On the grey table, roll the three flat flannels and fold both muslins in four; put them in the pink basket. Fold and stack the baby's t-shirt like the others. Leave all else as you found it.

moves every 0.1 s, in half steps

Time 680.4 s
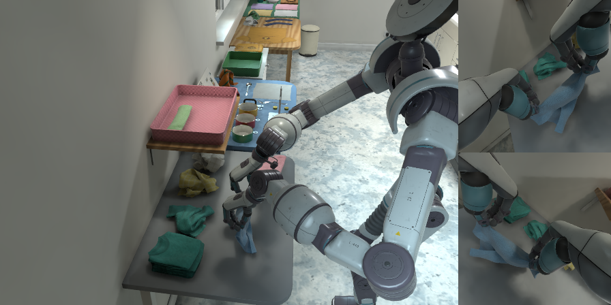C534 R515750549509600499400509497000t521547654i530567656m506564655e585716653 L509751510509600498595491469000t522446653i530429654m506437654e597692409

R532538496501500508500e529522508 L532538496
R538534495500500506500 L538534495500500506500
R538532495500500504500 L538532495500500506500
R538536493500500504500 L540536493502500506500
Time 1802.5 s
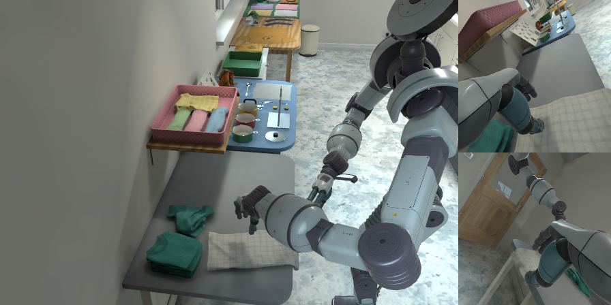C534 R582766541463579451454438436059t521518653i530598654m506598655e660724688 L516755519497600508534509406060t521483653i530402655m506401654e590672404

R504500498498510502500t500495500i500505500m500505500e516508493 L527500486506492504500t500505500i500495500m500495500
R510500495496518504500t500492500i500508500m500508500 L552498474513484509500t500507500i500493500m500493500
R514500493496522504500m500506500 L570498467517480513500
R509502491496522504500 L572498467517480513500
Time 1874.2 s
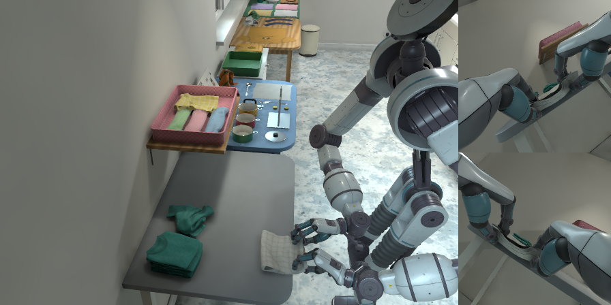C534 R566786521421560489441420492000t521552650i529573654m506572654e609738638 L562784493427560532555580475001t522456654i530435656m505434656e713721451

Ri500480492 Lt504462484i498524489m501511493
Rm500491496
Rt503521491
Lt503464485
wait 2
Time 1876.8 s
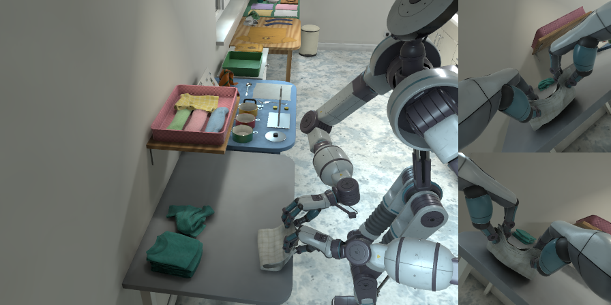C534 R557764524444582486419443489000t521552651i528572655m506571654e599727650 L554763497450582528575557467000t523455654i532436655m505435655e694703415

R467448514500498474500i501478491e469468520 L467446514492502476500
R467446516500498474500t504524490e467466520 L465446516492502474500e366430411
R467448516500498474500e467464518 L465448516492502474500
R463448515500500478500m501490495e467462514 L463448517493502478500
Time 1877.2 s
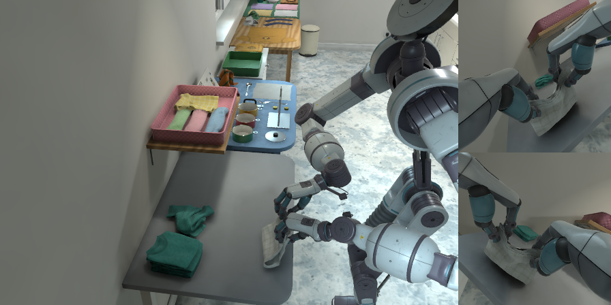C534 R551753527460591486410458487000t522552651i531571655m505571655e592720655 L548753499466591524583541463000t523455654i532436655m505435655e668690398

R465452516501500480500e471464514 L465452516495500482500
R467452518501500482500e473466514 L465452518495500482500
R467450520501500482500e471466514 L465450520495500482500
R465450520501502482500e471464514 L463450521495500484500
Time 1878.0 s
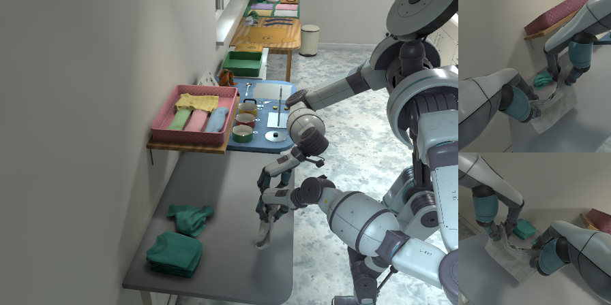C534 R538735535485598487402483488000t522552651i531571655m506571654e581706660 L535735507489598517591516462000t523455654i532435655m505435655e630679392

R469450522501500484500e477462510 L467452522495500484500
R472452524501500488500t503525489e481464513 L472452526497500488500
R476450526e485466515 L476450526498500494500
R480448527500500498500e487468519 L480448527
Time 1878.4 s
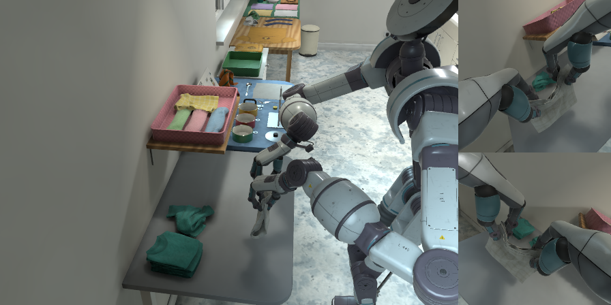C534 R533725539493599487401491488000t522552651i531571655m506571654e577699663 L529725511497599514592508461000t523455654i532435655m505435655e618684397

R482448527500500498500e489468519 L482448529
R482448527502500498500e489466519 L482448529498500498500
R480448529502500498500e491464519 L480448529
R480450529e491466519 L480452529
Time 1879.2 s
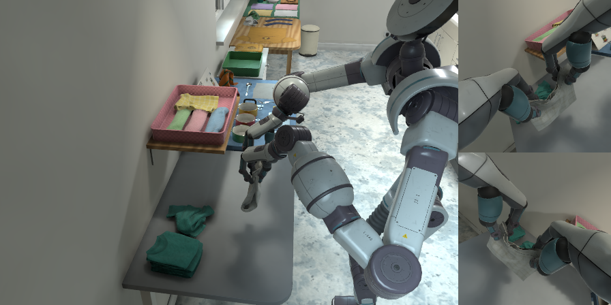C534 R525704551495599489401493488000t522552651i531571655m506571654e574686670 L522704523499599512592506461000t523455654i532435655m505435655e596693410

R486448533500500498500 L486450533
R490448535e500462524 L489448537
R494448536 L493448537
R497446538 L497448540
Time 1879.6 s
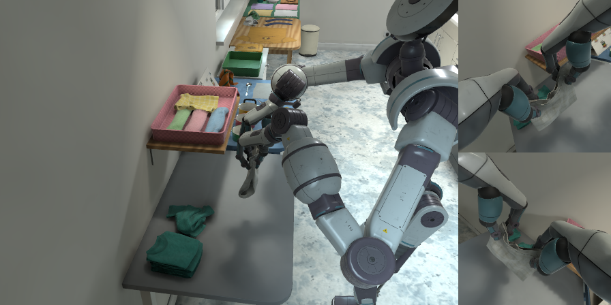C534 R523693558496599489401494488000t522552651i531571655m506571654e574679675 L520694530499599512592505461000t523455654i532435655m505435655e584694419

R501448540500500502500 L501448540500500502500
R501448542 L501448542
R503448540 L501450542
R500464530 L500464530
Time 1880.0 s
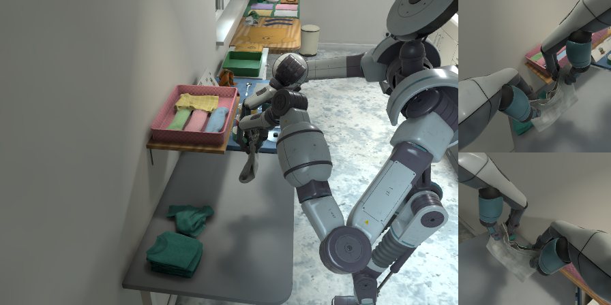C534 R523683566494599489401493488000t522552651i531571655m506571654e576673681 L520683539498599512592506461000t523455654i532435655m505435655e572694429

L501484512
R500500500
hold
hold
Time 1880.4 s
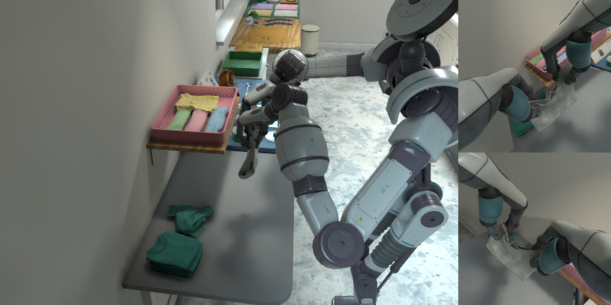C534 R523681568495599489401493488000t522552651i531571655m506571654e577672683 L520681540498599511592506461000t523455654i532435655m505435655e570693431

hold
R500500504
hold
hold
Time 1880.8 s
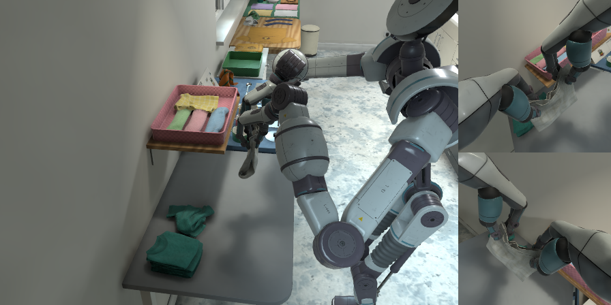C534 R523681568495599489401493488000t522552651i531571655m506571654e577672683 L520681540498599511592506461000t523455654i532435655m505435655e570693431

hold
hold
R499478518 L499478518
R500458534500500502500e512470527 L500458534502500502500
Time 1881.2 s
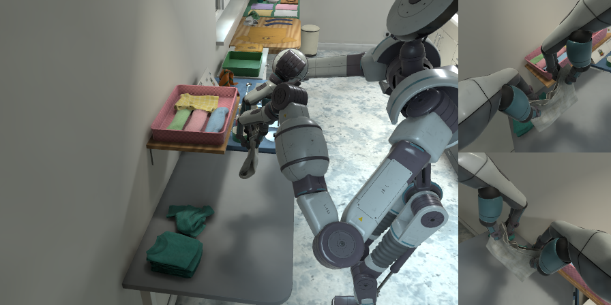C534 R524680569495599489401494487000t522552651i531571655m506571654e577672683 L520680541499599512592506461000t523455654i532435655m505435655e569693432

R501444546 L501444546
R503450546 L503450546e446460538
R503448544 L503448544e444440528
R503448542500500502500 L501448542500500502500e447428520
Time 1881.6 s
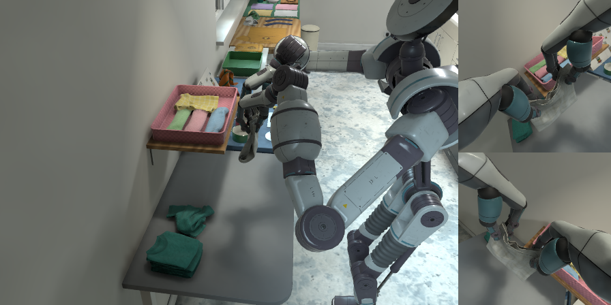C534 R524669578494599489401492488000t522552651i531571655m506571654e581664690 L520669550497599512592507461000t523455654i532435655m505435655e558685440

R501452542 L499452542e453432523
R499454544 L497454544e456444531
R495458548500500502500 L495456548502500502500e460442527
R493464551498500504500 L493464551502500504500e464450529
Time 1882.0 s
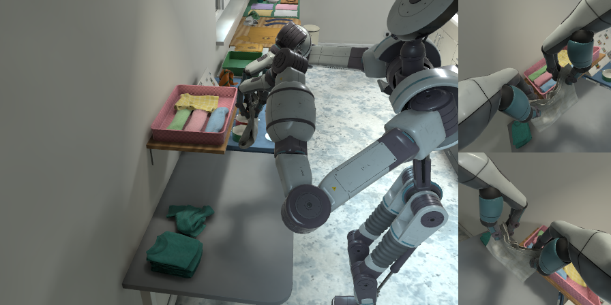C534 R524660587492599489401491488000t522552651i531571655m506571654e585659696 L520660559497599512592508461000t523455654i532435655m505435655e548673446

R492466553498500506500 L493466551502500506500e466462536
R494470553498500506500 L492470553502502506500
R492474555500500506500 L492474555502500506500
R490470555500500506500 L490472555504500506500
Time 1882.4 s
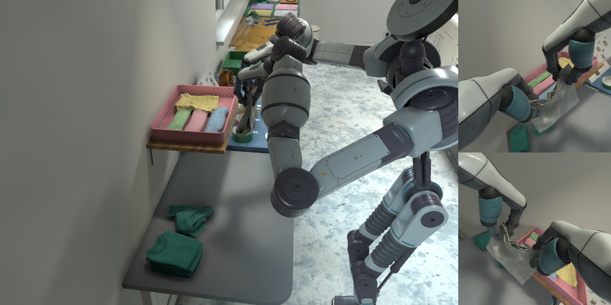C534 R522653598488599488402486488000t522552651i531571655m506571654e593657703 L518654570493599514591512461000t523455654i532435655m505435655e541667455

R490472555498500504500 L490474553502500506500
R490474553498500504500 L490474553502500506500
R492474555498500506500 L492472553502500506500
R492472555500500506500 L490474555502500506500
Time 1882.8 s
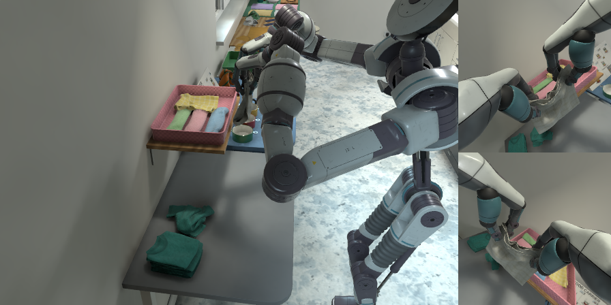C534 R519647609484598488402483488000t522552651i531571655m506571654e601655708 L516648581489598515591516462000t523455654i532435655m505435655e536663466

R492474555500500506500 L490474555502500506500
R490474555498500506500 L490474555502500506500
R490476555498500506500 L490474553502500506500
R488474553498500506500 L490476553502500506500
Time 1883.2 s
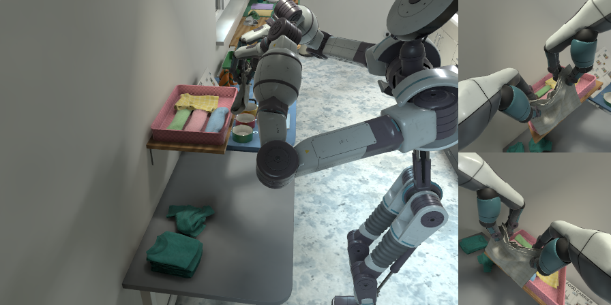C534 R517642620481597487403479488000t522552651i531571655m506571654e609653713 L513643592486598517590520462000t523455654i532435655m505435655e532659477

R486476553500502506500e535486520 L486478553504500506500
R484480553500502506500 L483482551504500506500
R480486554500500506500 L477486550502500506500e491482537
R474490552498500504500 L473492550502500506500
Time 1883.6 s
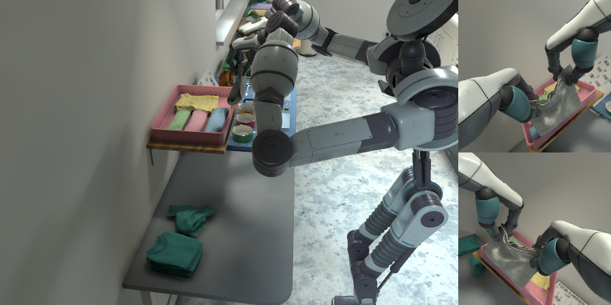C534 R514638631477596487404475488000t522552651i531571655m506571654e616651717 L510639603482597518590523462000t523455654i532435655m505435655e530656486

R469496550498500504500 L468496552
R465498551498500504500 L465498551502500504500
R463502551500500506500 L463500551502500506500
R466500552 L463502549502500506500
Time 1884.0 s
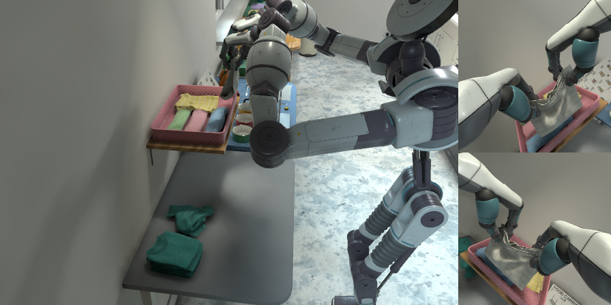C534 R507637641474596486405473488000t522552651i531571655m506571654e619652718 L503638613480596519589526462000t522455654i532435655m505435655e529654494

R465500551500500504500 L465502549502500506500
R463500551498500506500 L465502549
R463502551 L465502551502500506500
R463502551500500506500 L463502551504500506500e500494532
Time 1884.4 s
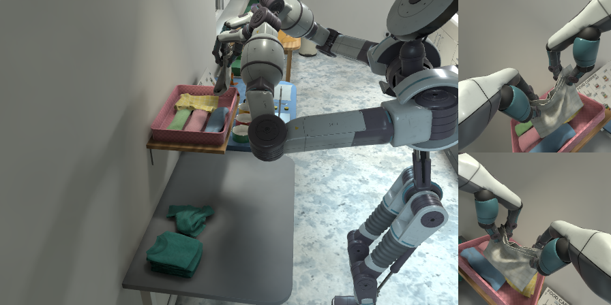C534 R499638652472595486405470488000t522552651i531571655m506571654e621653718 L495639623477595520588529463000t523455654i532435655m505435655e528653502

R465500551500500506500 L463502551e500492532
R465502551 L463502547502500506500
R465504551498502504500 L465504549502500506500
R465502547498502506500 L467502546
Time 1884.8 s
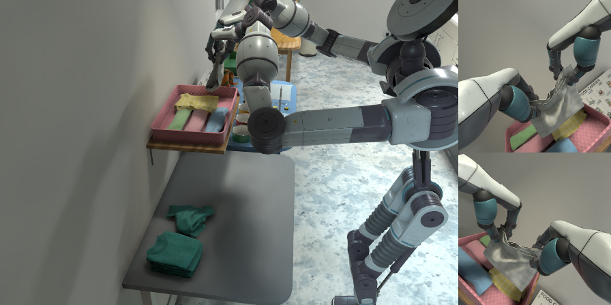C534 R492638662469594486406467488000t522552651i531571655m506571654e621654718 L488639634474594521587532463000t522455654i532435655m505435655e529651510

R478500532 L478500530502500504500
L491500511
hold
hold
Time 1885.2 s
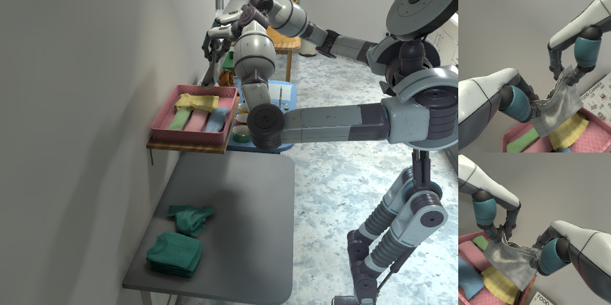C534 R489638666467593485407465489000t522552651i531571655m506571654e621654718 L485639638473594522587534463000t522455654i532435655m505435655e529651513

hold
hold
R498502502
hold
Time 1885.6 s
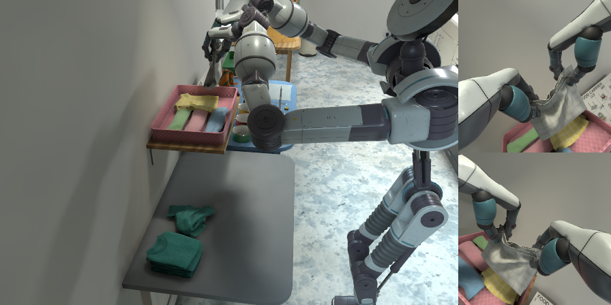C534 R489638666467593486407465489000t522552651i531571655m506571654e621654718 L485639638473594522587534463000t522455654i532435655m505435655e529651513

hold
hold
hold
hold
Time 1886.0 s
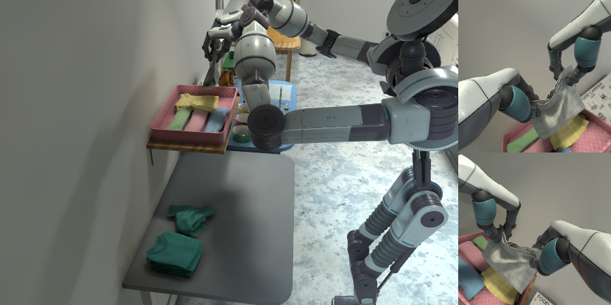C534 R489638666467593486407465489000t522552651i531571655m506571654e621654718 L485639637473594522587534463000t522455654i532435655m505435655e529651513

hold
hold
hold
hold
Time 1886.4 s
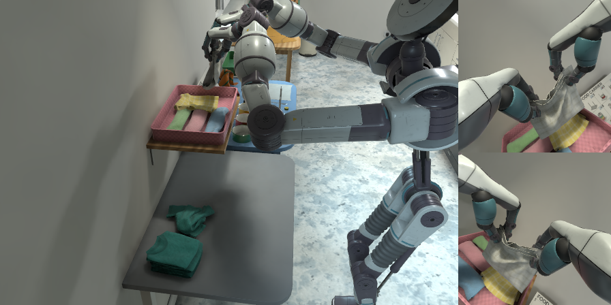C534 R489638666467593486407465489000t522552651i531571655m506571654e621654718 L485639638473594522587534463000t522455654i532435655m505435655e529651513

hold
hold
hold
hold
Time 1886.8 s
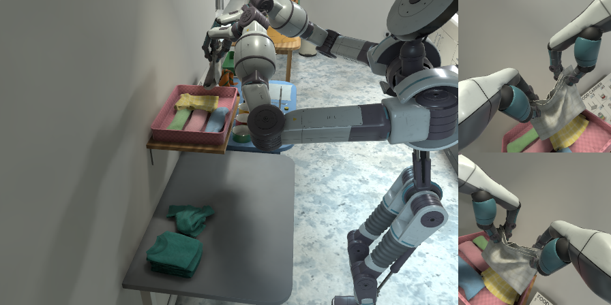C534 R489638666467593486407465489000t522552651i531571655m506571654e621654718 L485639637473594522587534463000t522455654i532435655m505435655e529651513

hold
hold
hold
hold
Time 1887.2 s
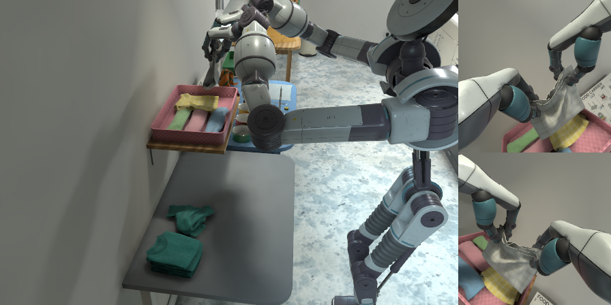C534 R489638666467593486407465489000t522552651i531571655m506571654e621654718 L485639637473594522587534463000t522455654i532435655m505435655e529651513

hold
hold
hold
hold
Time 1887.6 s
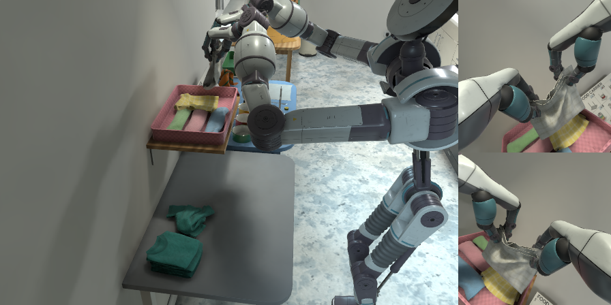C534 R489638666467593486407465489000t522552651i531571655m506571654e621654718 L485639637473594522587534463000t522455654i532435655m505435655e529651513

hold
hold
hold
hold
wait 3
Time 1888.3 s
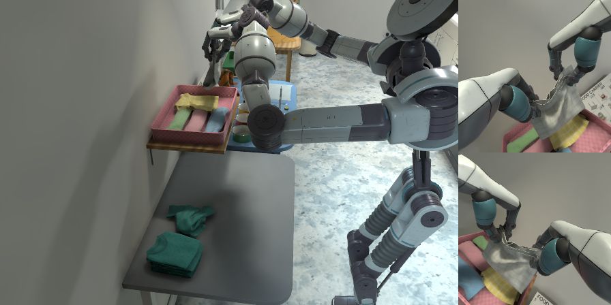C534 R489638666467593486407465489000t522552651i531571655m506571654e621654718 L485639637473594522587534463000t522455654i532435655m505435655e529651513

hold
hold
hold
hold
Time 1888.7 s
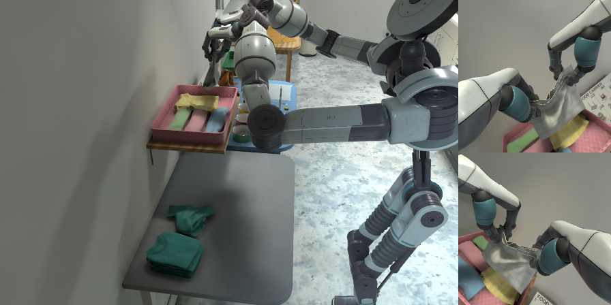C534 R489638666467593486407465489000t522552651i531571655m506571654e621654718 L485639637473594522587534463000t522455654i532435655m505435655e529651513

hold
hold
hold
hold
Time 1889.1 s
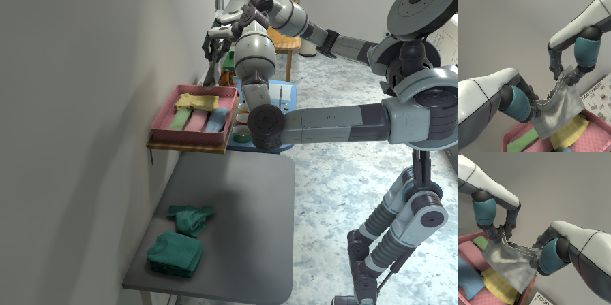C534 R489638666467593486407465489000t522552651i531571655m506571654e621654718 L485639637473594522587534463000t522455654i532435655m505435655e529651513

hold
hold
hold
hold
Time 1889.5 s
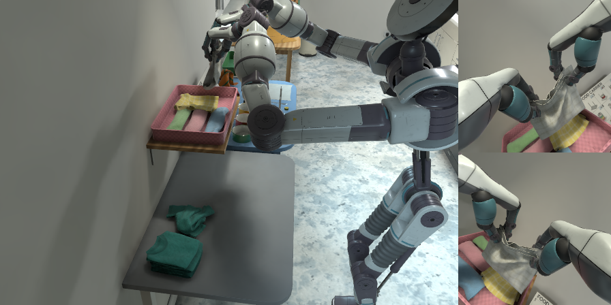C534 R489638666467593486407465489000t522552651i531571655m506571654e621654718 L485639637473594522587534463000t522455654i532435655m505435655e529651513

hold
hold
hold
hold
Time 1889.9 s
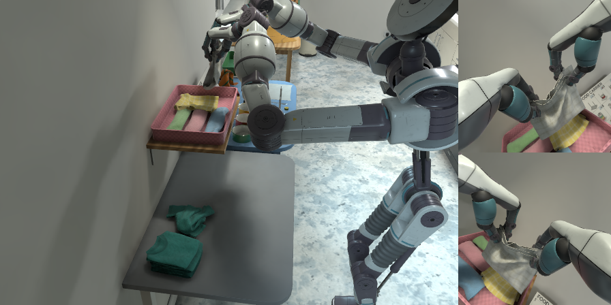C534 R489638666467593486407465489000t522552651i531571655m506571654e621654718 L485639637473594522587534463000t522455654i532435655m505435655e529651513

hold
hold
hold
hold
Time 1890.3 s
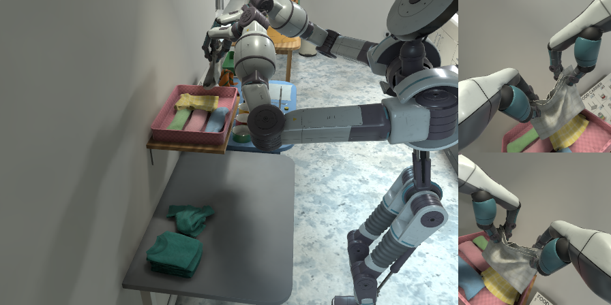C534 R489638666467593486407465489000t522552651i531571655m506571654e621654718 L485639637473594522587534463000t522455654i532435655m505435655e529651513

hold
hold
hold
hold
hold
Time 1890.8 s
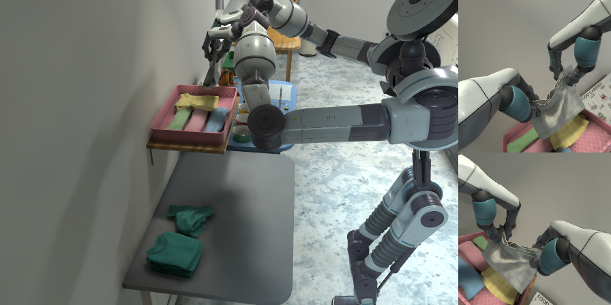C534 R489638666467593486407465489000t522552651i531571655m506571654e621654718 L485639637473594522587534463000t522455654i532435655m505435655e529651513

hold
hold
hold
hold
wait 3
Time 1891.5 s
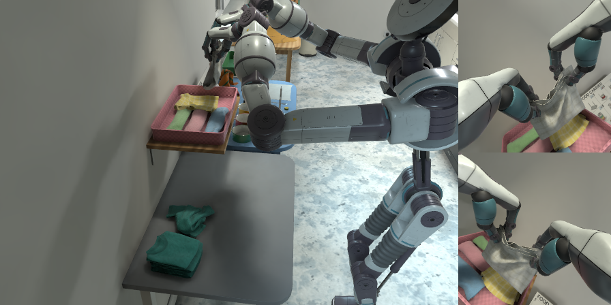C534 R489638666467593486407465489000t522552651i531571655m506571654e621654718 L485639637473594522587534463000t522455654i532435655m505435655e529651513

hold
hold
hold
hold
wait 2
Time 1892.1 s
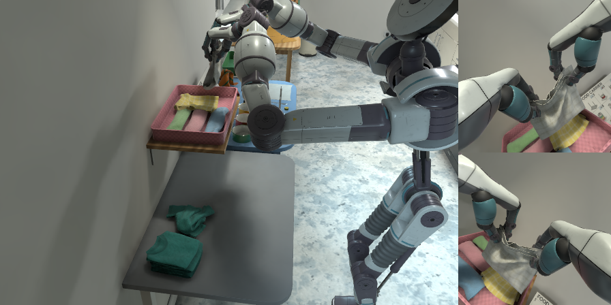C534 R489638666467593486407465489000t522552651i531571655m506571654e621654718 L485639637473594522587534463000t522455654i532435655m505435655e529651513

hold
hold
hold
hold
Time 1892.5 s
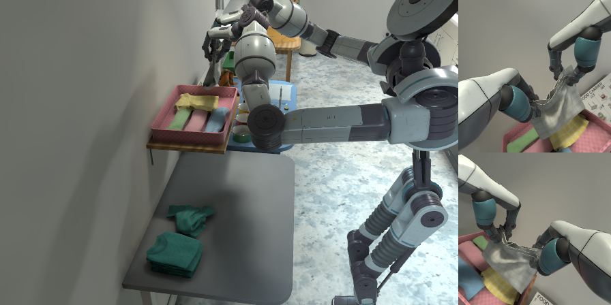C534 R489638666467593486407465489000t522552651i531571655m506571654e621654718 L485639637473594522587534463000t522455654i532435655m505435655e529651513

hold
hold
hold
hold
hold
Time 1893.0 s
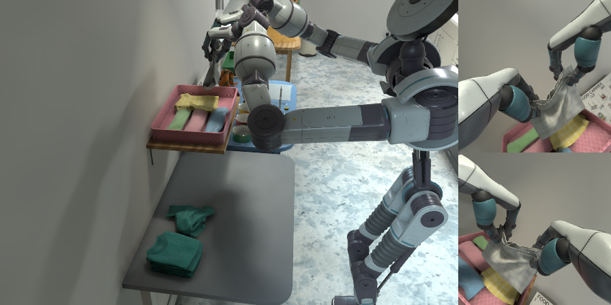C534 R489638666467593486407465489000t522552651i531571655m506571654e621654718 L485639637473594522587534463000t522455654i532435655m505435655e529651513

hold
hold
hold
hold
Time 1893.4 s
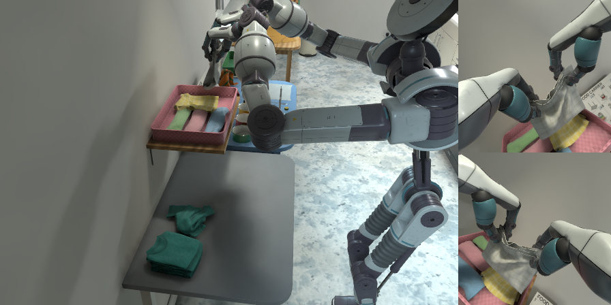C534 R489638666467593486407465489000t522552651i531571655m506571654e621654718 L485639637473594522587534463000t522455654i532435655m505435655e529651513

hold
hold
hold
hold
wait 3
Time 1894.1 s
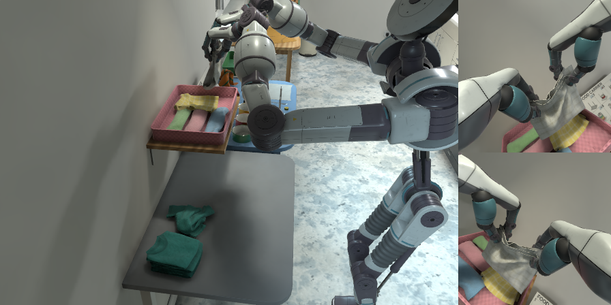C534 R489638666467593486407465489000t522552651i531571655m506571654e621654718 L485639637473594522587534463000t522455654i532435655m505435655e529651513

hold
hold
hold
hold
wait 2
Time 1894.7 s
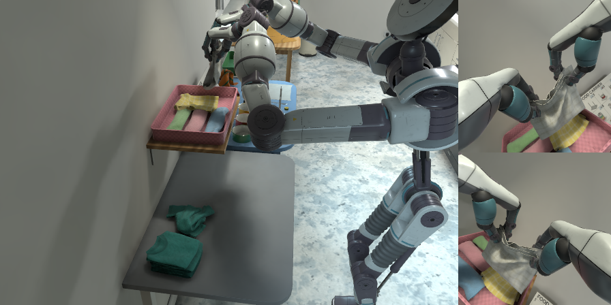C534 R489638666467593486407465489000t522552651i531571655m506571654e621654718 L485639637473594522587534463000t522455654i532435655m505435655e529651513

hold
hold
hold
hold
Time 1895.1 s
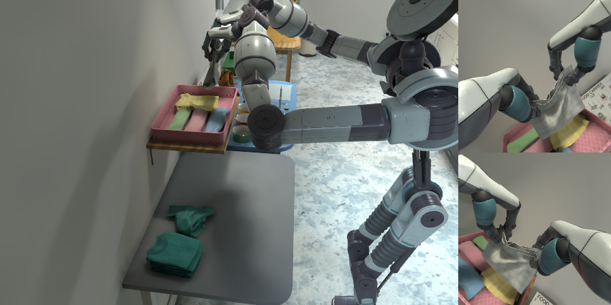C534 R489638666467593486407465489000t522552651i531571655m506571654e621654718 L485639637473594522587534463000t522455654i532435655m505435655e529651513

hold
hold
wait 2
R500510500502500498500 L500510500500500498500
R500522502 L500522500
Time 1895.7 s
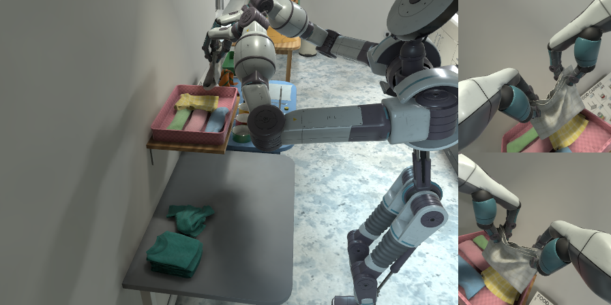C534 R489639666468594486407466489000t522552651i531571655m506571654e621654718 L485640637474594522587533463000t522455654i532435655m505435655e529652513

R500528502502500498500 L500530498498500498500
R500528504502500498500 L500528498
R500526502 L502524498498500498500
R500528502502500498500 L502528498498500498500
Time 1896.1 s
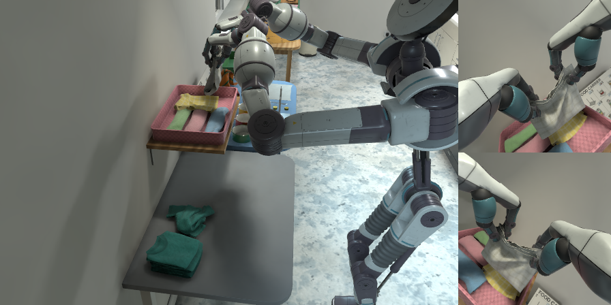C534 R489645666469594487406467488000t522552651i531571655m506571654e623656718 L485646637475594521587532463000t523455654i532435655m505435655e529655512

R500526502e508500503 L500528498498500498500e500506494
R498526502502500498500 L498528498498500498500
R498528502 L496526498498500498500
R496528502500500498500 L496528498498500498500
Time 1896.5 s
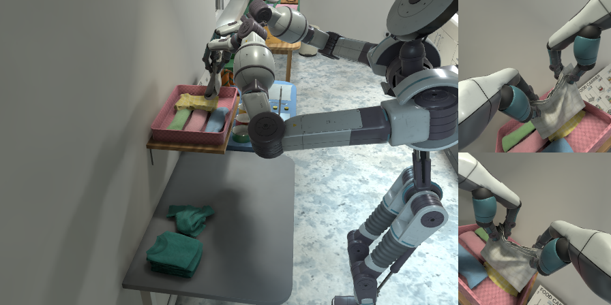C534 R489651666470595488406469488000t522552651i531571655m506571654e624657719 L485652637476595520588530463000t523455654i532435655m505435655e529657511

R496528502 L496528498
R496526502500500498500 L496528498
R494526502 L494526498498500498500
R492524503500500498500 L490524499
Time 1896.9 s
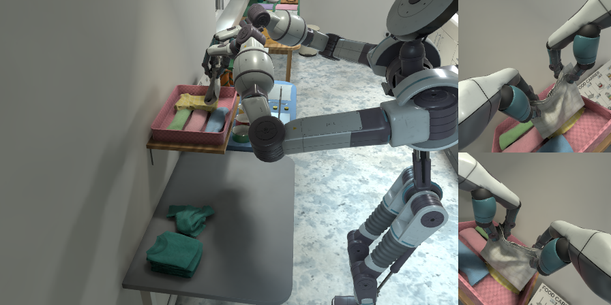C534 R488656666471595488405470488000t522552651i531571655m506571654e624658719 L484657637477595519588529462000t523455654i532435655m505435655e530660511

R488522503500500496500 L486520501500500498500
R484518503502500496500 L482520501500500496500
R480516503502500496500 L480516499498498496500
R480516503 L480514499
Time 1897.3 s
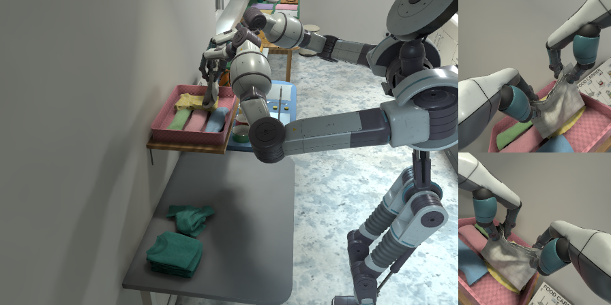C534 R485660667474596488405473488000t523552651i531571655m506571654e622660717 L481661637479596518589527463000t523455654i532435655m505435655e530662511

R480514505500502496500 L480514501498500498500
R480512505 L480514501498500496500
R480512503502500496500 L480512501
R480514503 L478514502500500496500
